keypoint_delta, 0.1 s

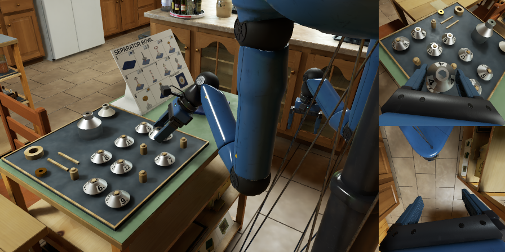R 486 701 1135, 0 100 -2, -93 1 37, 94. L -89 566 879, -67 74 -6, -9 0 100, 70. Base. Camera 1579, 1 53 85, 100 -2 0

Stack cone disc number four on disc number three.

R500500500 L523481540509500510491501524 B500500500
